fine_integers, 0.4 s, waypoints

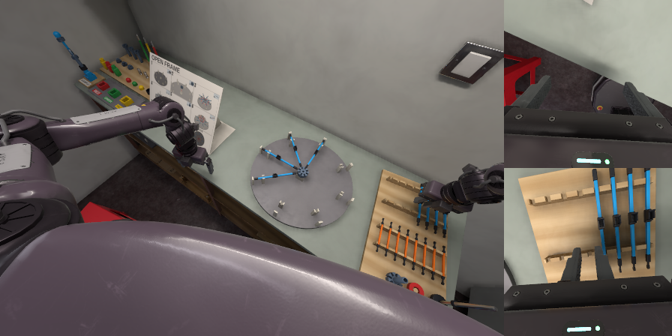R 500 -495 851, 20 -7 -98, -30 -95 0, 20. L 435 332 829, 0 0 -100, 0 -100 0, 110. Base. Camera 120 17 1484, 49 13 -86, 26 -96 0
50048,-49515,85146,30539,-4650,3310,1973,43539,33198,82874,31410,3,-21,11000,0,0,0

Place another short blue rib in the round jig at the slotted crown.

50085,-52675,82984,30633,-3602,3953,1973,43585,33174,82866,31402,4,-6,11000,0,2,0
